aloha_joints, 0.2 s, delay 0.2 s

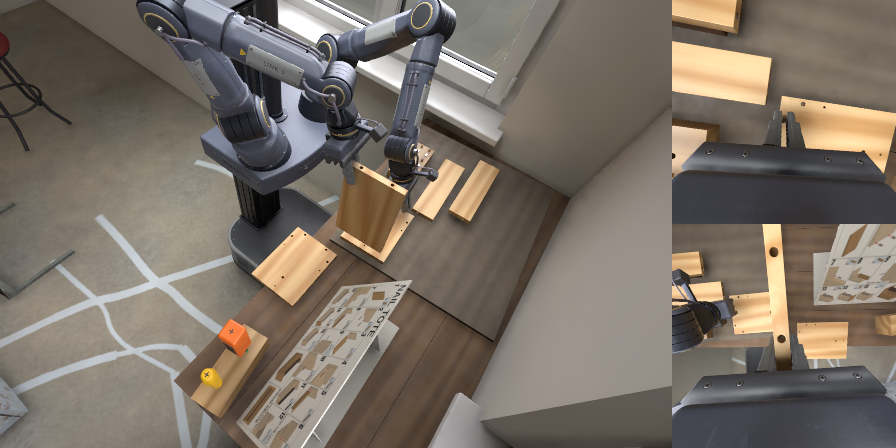R joints 41 -2 59 112 -25 59 22, 400 -186 319, 30 2 -95, 7 -100 0, 16. L joints -14 54 15 103 -77 41 95, 497 21 59, 34 4 -94, 14 -99 0, 6. Torso joints 589. Base. Camera 653 -681 970, -26 47 -84, 79 60 9
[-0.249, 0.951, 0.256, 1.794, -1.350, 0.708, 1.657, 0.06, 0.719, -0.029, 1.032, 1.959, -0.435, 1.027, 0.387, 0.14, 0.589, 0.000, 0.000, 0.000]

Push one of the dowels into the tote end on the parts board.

[-0.252, 0.965, 0.245, 1.792, -1.365, 0.697, 1.673, 0.00, 0.720, -0.035, 1.030, 1.961, -0.432, 1.022, 0.384, 0.00, 0.589, 0.000, 0.000, 0.000]
